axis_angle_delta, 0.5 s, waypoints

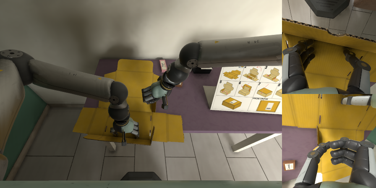R 498 -56 135, 14 32 -94, -16 94 29, 0, tips 0 0 145, 23 11 108, 0 12 108, -23 11 108. L 370 76 24, 1 -1 -100, -6 100 -2, 80, tips 0 50 145, 23 -49 146, 0 -48 146, -23 -48 146. Base. Head 0 52. Camera 131 -1 660, 61 0 -79, 0 -100 0

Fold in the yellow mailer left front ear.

right position: -4.1 -0.5 0.8; rotation: -0.87 0.45 -0.21 15.6; thumb: 0.0 0.0 0.0; index: 0.0 0.0 0.0; middle: 0.0 0.0 0.0; ring: 0.0 0.0 0.1
left position: 0.6 7.4 0.0; rotation: 0.03 0.01 -1.00 2.9; gripper: 7.9; thumb: 0.0 0.0 0.0; index: 0.0 0.0 0.0; middle: 0.0 0.0 0.0; ring: 0.0 0.0 0.0
base: 0.0 0.0 0.0
